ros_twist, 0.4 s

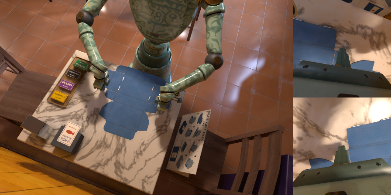R 548 -186 779, 7 1 -100, -100 -1 -7, 0. L 549 185 780, 6 -1 -100, 100 2 6, 0. Base. Camera 979 149 1857, -40 -5 -92, -32 94 8

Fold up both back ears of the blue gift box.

right_twist: {linear: {x: -0.003, y: 0.000, z: -0.022}, angular: {x: 0.00, y: 0.00, z: 0.00}}
right_gripper: {position: 0.000}
left_twist: {linear: {x: -0.003, y: 0.001, z: -0.030}, angular: {x: 0.00, y: 0.00, z: 0.00}}
left_gripper: {position: 0.000}
cmd_vel: {linear: {x: 0.000, y: 0.000}, angular: {z: 0.000}}
